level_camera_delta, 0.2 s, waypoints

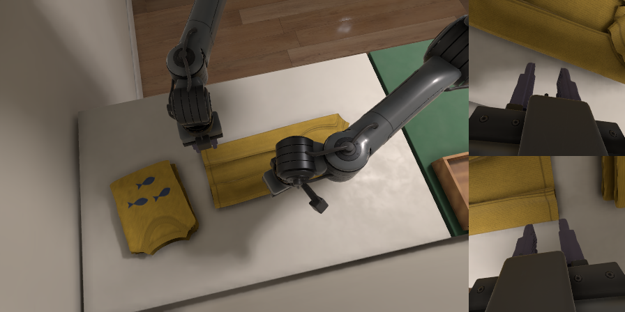R -99 683 273, 0 100 0, -97 0 -26, 34. L 94 682 158, 0 100 0, 89 0 46, 34. Base. Camera 764, -3 94 33, 100 3 0

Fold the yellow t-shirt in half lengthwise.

R501500493500496500500 L500500500500500500500 B498508483
